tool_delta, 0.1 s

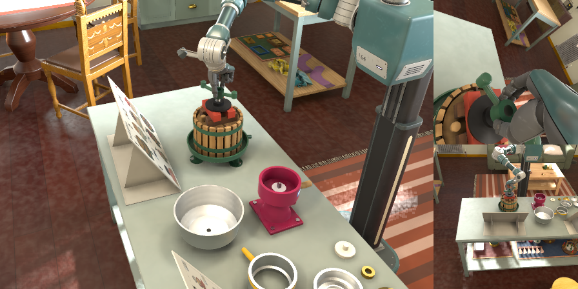R 9 702 1249, 3 100 0, 27 0 96, 29, tips 15 25 124, 23 67 125, 6 71 125, -10 43 56, -22 42 51. Base. Camera 980, 1 60 80, 100 -1 0

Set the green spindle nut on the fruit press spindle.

R500502500502500549485t502524492i499488496m500487495r500500500l500500500
